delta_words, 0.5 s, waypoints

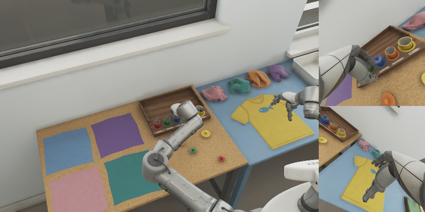R 610 1131 1015, 0 100 0, -38 0 93, 104, tips 9 -10 133, 25 112 135, 7 113 135, -11 113 131. L 89 1230 1049, 0 100 3, 37 3 -93, 30, tips 15 -28 134, 25 -74 135, 7 -74 135, -11 -44 72. Base. Camera 1338, -1 73 68, 100 2 0

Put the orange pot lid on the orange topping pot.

R right 0 tipaway 0 L right 6 down 48 near 74 tipnear 1 open 1t500500500i501500500m500500500r500500500 B500500499
